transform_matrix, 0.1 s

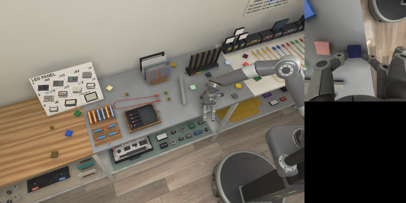R 432 460 23, 0 1 -100, -100 -4 0, 36, tips 0 -32 176, 30 116 164, 0 27 178, -30 116 164. Base. Camera -352 884 1334, 54 -2 -84, -4 -100 0
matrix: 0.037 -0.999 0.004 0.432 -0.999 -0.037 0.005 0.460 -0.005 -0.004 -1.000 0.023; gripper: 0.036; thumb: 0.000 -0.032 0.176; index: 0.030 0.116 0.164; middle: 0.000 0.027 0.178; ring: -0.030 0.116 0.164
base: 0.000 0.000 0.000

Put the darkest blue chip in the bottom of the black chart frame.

matrix: 0.035 -0.999 -0.006 0.431 -0.999 -0.035 0.003 0.459 -0.003 0.006 -1.000 0.026; gripper: 0.021; thumb: 0.000 -0.026 0.174; index: 0.030 0.112 0.167; middle: 0.000 0.021 0.176; ring: -0.030 0.112 0.167
